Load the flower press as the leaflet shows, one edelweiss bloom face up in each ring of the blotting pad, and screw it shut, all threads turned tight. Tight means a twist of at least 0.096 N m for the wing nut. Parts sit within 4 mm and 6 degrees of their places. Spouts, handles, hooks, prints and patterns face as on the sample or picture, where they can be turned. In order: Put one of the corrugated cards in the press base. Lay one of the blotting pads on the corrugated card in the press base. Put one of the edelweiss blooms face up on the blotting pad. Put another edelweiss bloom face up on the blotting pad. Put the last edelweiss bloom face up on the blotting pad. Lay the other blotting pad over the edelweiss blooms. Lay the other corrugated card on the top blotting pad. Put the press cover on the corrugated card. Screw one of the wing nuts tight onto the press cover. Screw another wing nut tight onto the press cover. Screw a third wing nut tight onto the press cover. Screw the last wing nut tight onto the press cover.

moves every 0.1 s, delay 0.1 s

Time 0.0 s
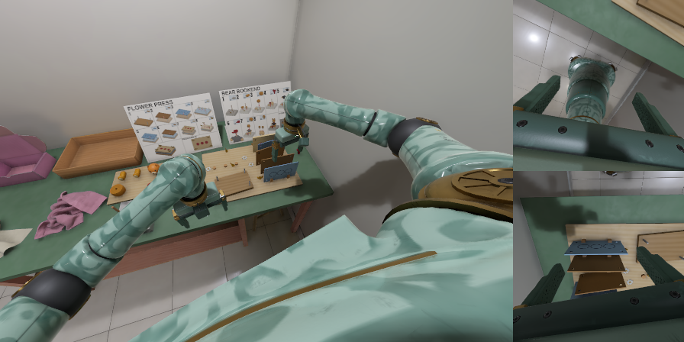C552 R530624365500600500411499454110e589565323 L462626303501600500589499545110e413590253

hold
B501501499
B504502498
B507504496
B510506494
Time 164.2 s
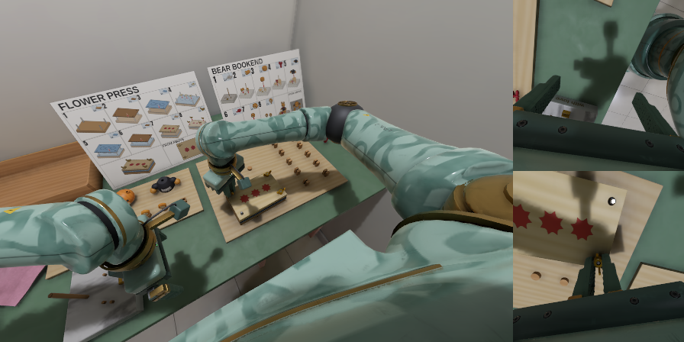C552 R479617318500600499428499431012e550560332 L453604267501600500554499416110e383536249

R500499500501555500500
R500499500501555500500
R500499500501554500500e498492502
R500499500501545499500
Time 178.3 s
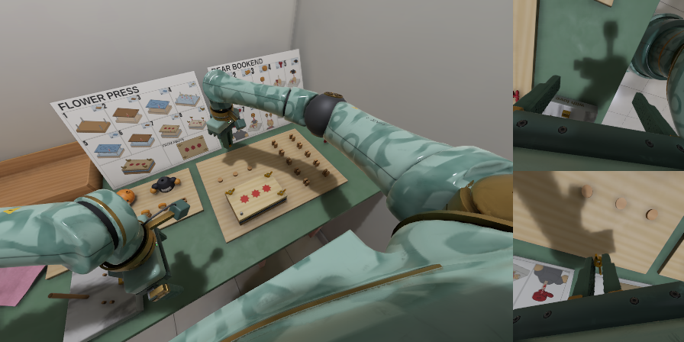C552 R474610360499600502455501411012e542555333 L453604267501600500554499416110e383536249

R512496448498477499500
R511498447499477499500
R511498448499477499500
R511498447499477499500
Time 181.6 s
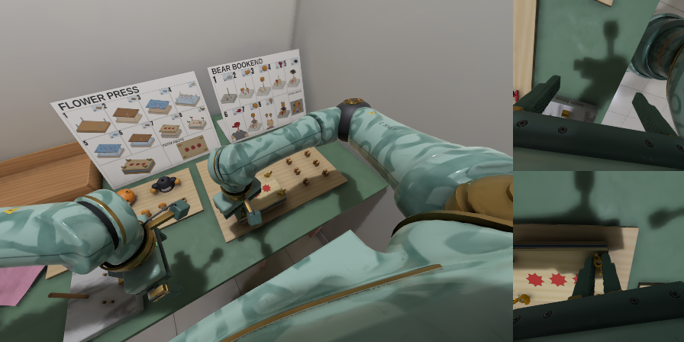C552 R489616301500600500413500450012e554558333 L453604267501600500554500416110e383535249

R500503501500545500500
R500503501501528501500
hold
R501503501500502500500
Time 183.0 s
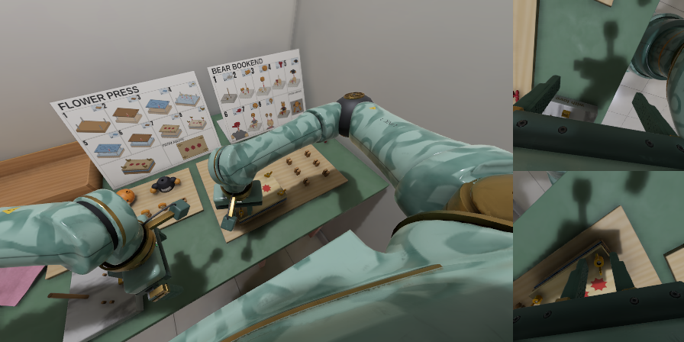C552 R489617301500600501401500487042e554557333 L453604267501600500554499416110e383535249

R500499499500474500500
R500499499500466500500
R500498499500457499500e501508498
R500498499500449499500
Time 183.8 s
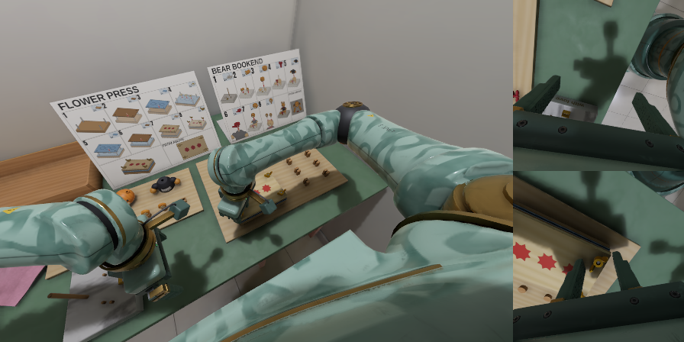C552 R489616301500600500483500402042e555563331 L453604267501600500554499416110e383535249

R500500499500445499500
R500500500500445499500e501511496
R501500500500445499500
R501500499500445500500
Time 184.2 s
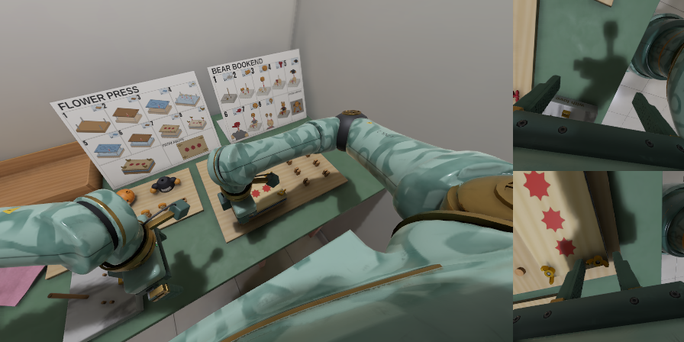C552 R489616300500600500562500421042e555567330 L453604267501600500554499416110e383535249

R500499499500445500500e501512495
R500499500500448500500
R500500500500459500500
R500500499500473500500
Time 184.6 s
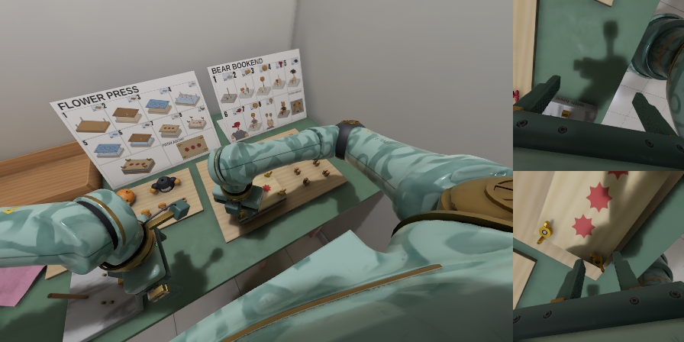C552 R489616300500600500599500489042e555571328 L453603267501600500554499416110e383535249

R500500499500487500500
R500500500500496500467
R500500500501501500500
R500499499501504500500
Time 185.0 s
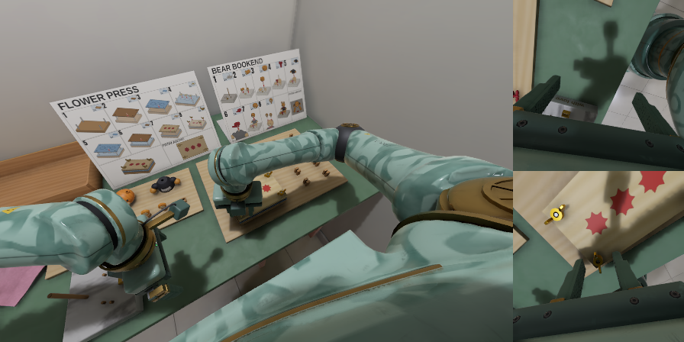C552 R489616300500600500600500507042e555572327 L453603267501600500554499416110e383535249

R500499499500510500500e500500500
R500500500499519500500
R501500500500533500500
R501500500500545500485e499491504
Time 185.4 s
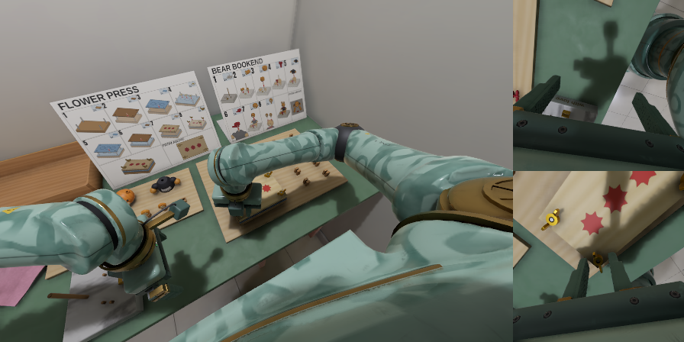C552 R489616300500600500599500484013e555570328 L453603267501600500554499416110e383535249

R500499500500552500500
R500499500501555501500
R501499500501554501500e500491504
R501499500500555501500
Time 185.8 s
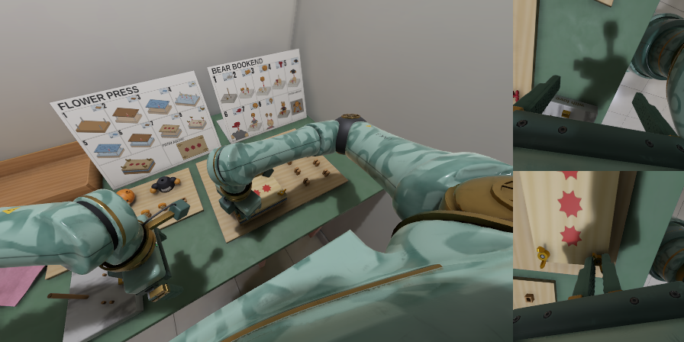C552 R489616300500600500559500419012e555566330 L453603267501600500554499416110e383535249

R500500500500556501500
R500499500501555501500e498490503
R500499500501555501500
R500500499501555501500
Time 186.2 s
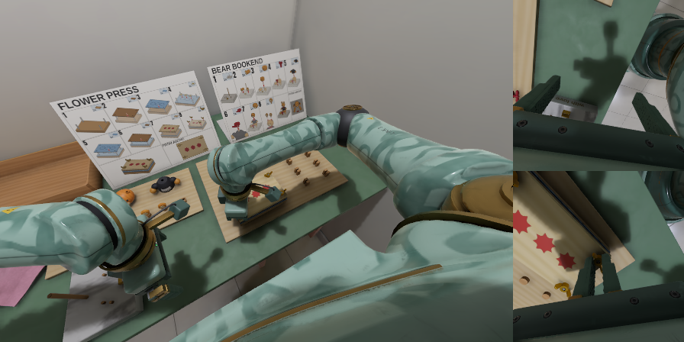C552 R489616300500600500479500402012e554561332 L453603267501600500554499416110e383535249

R500500499501555500500e498491503
R500499499500555500500
R500500499500555501500
R500499500501553500500
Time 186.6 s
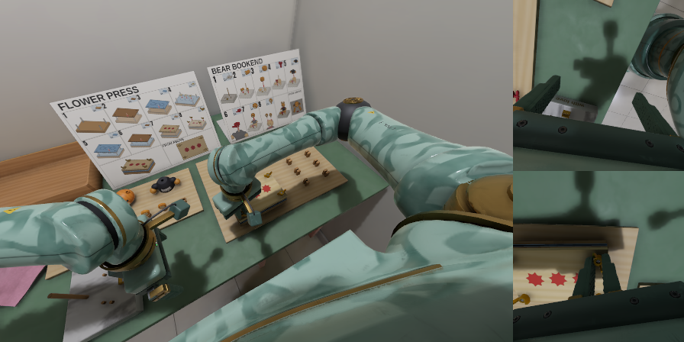C552 R489616300500600499413500450012e554557333 L453604267501600500554499416110e383535249

R500499500501545500500e497494502
R500499499501535500500
R500499499501519500500
R500499499500506500500
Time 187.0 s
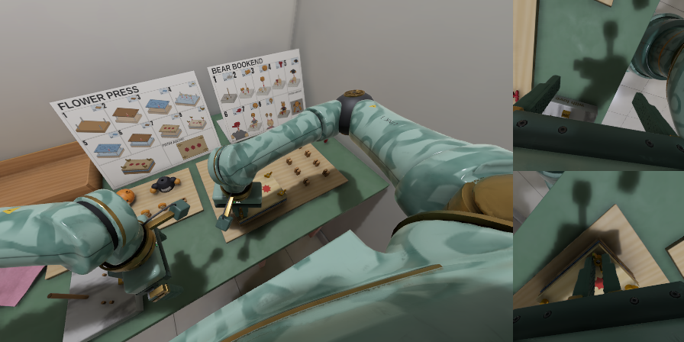C552 R489616300500600500400500509012e553554334 L453603267501600500554499416110e383535249

hold
hold
R500499500500498500530
R500499500500496500500
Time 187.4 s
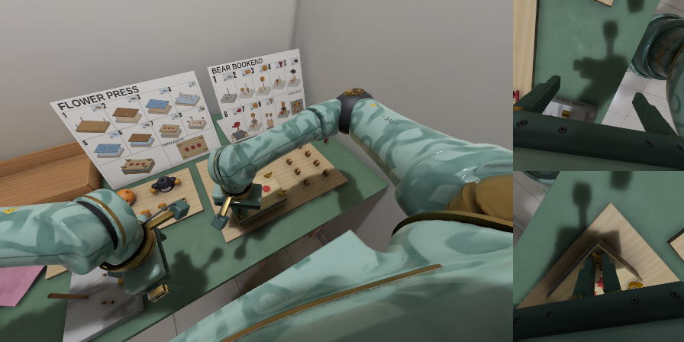C552 R489616300500600500401500510012e553555334 L453603267501600500554499416110e383535249

R500499500500490500500
R500500500500481500500
R500500499500466500500
R501500499500454499500e501509498
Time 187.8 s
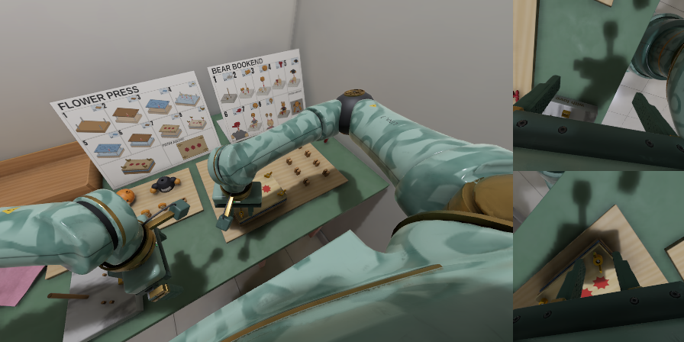C552 R489616300500600500401500488042e553556333 L453603267501600500554499416110e383535249

R501500500500448499500
R500500500500445500500
R500499500500445500500e502510497
R500500499500445499500
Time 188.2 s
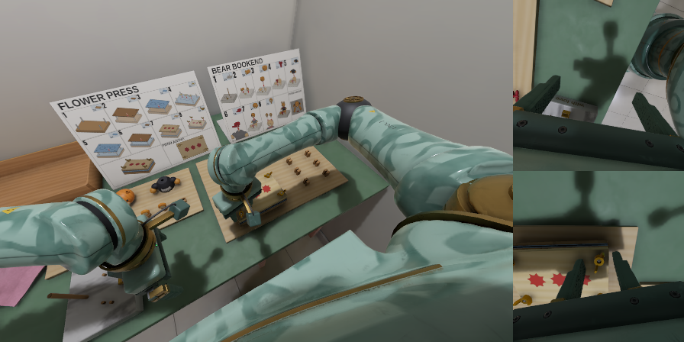C552 R489616300500600500439500420042e554560332 L453603267501600500554499416110e383535249

R500500499500445499500
R500500500500444500500e502511496
R501500500500444500500
R501500500500445500500e501511495
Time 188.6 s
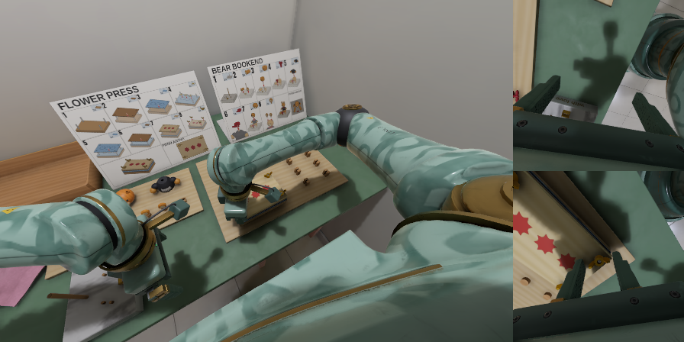C552 R489616300500600500519500402042e555564331 L453603267501600500554499416110e383535249

R500499499500445500500
R500500499501445499500e500511495
R500500500501446499500
R500500500500446500500
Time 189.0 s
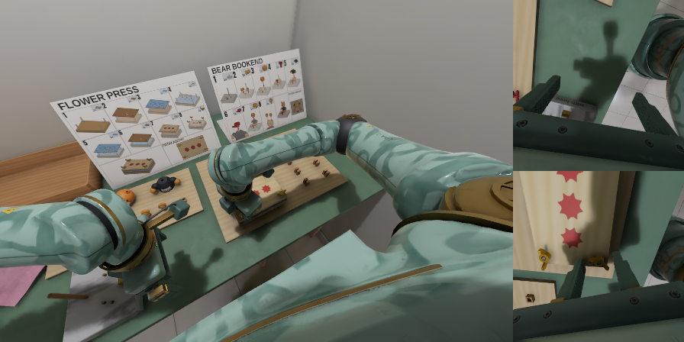C552 R489616300500600500585500448042e555569329 L453604267501600500554500416110e383535249

R500500499500444500500e501513494
R500500499500444499500
R500499500500445499500e500513493
R500499500500445500500
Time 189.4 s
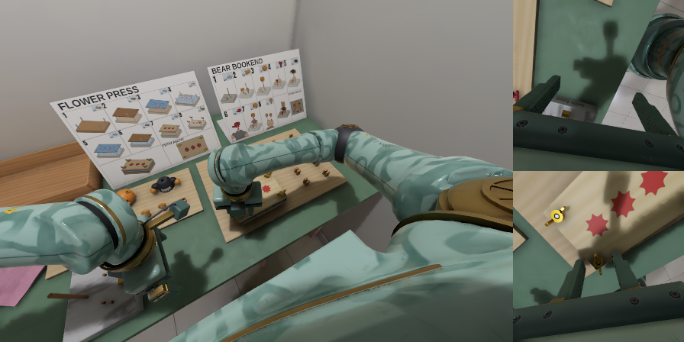C552 R489616300500600500596500529042e555574326 L453604267501600500554499416110e383535249

R501500499500445500500
R501500499500445499500e500513493
R500500500500445499500
R500500500500447500500
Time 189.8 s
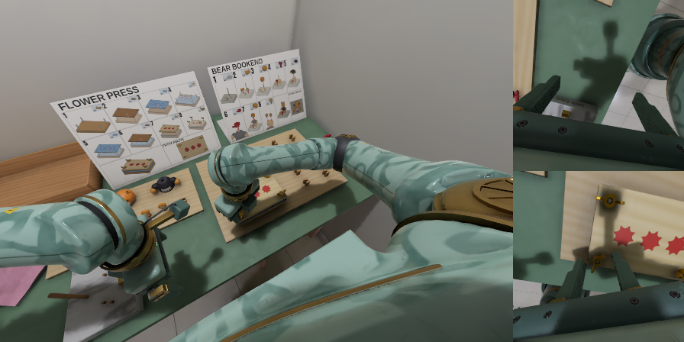C552 R489616300500600500543500590042e555580323 L453604267501600500554499416110e383535249

R500500499500455500500e500503498
R500500499500466500500
R500499500500481500500
R500499500500494500485
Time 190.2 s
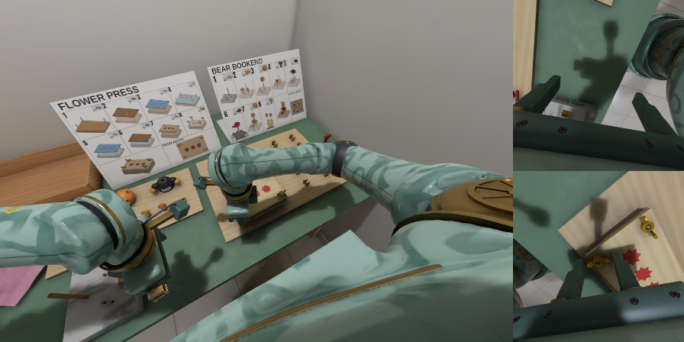C552 R489616300500600500483500599042e555581322 L453604267501600500554499416110e383535249

hold
R501500500500504500500
R501500500500511500500
R501500500500520500500
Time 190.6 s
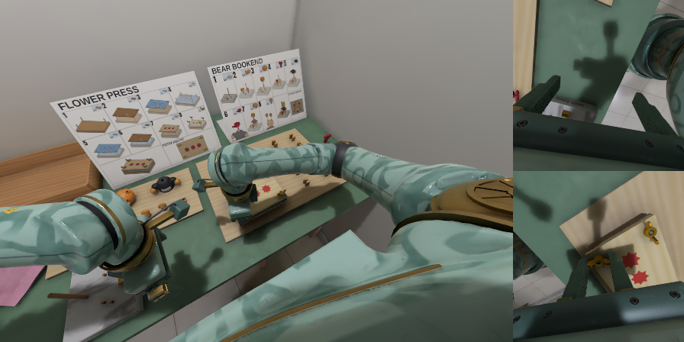C552 R489616300500600500486500599031e555580322 L453604267501600500554499416110e383535249

R501500500500534500495
R500500500500546500490e500491506
R500500500500552500500
R500500500500554501500
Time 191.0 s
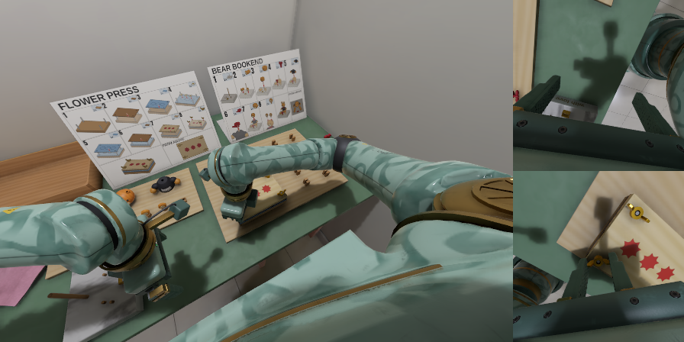C552 R489616300500600500541500591031e555576325 L453604267501600500554499416110e383535249

R500500500501555501500e501489506
R501500500501556500500
R501500500500555501500
R501500500500555501500e500491504
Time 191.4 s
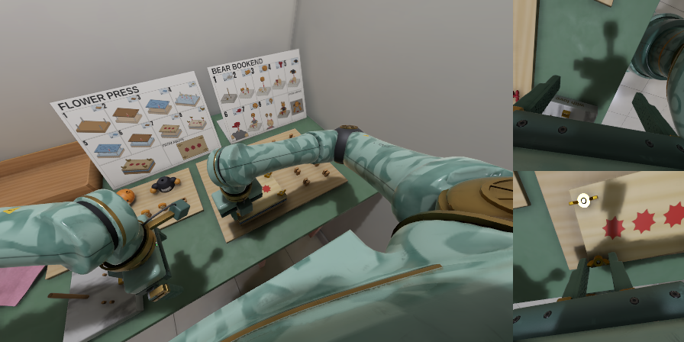C552 R489616300500600500595500532031e555570328 L453604267501600500554499416110e383535249

R500500500501555501500
R500500500501556501500
R500500500501555501500e500490504
R500500501501555501500
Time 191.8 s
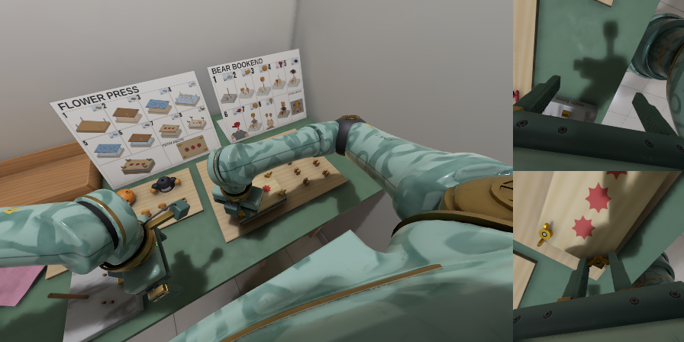C552 R489616300500600500587500451031e555566330 L453604267501600500554499416110e383535249

R500500501501555501500
R500500501501555501500e499492504
R500500500501555501500
R500500500501555501500
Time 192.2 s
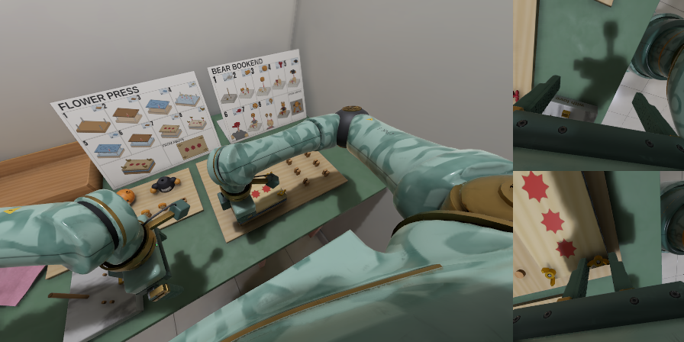C552 R489616300500600499522499402031e554561332 L453603267501600500554499416110e383535249

R500500500502556500500e499491503
R500500500502555500500
R500500500501555500500
R500500500501555500500
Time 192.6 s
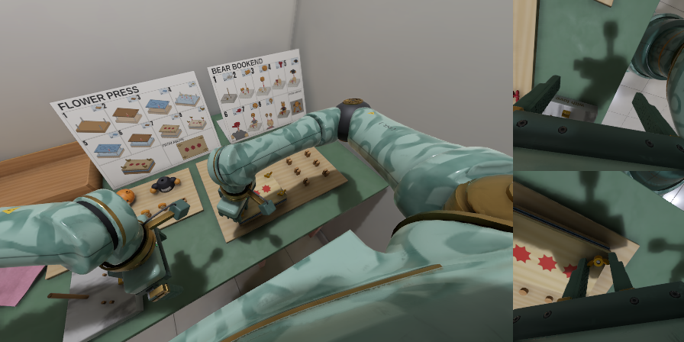C552 R488616300500600499443499418031e554557333 L453604267501600500554500416110e383535249

R501500500501556500500e497492502
R500500500501553500500
R500500500501545500500
R500500500501534499500
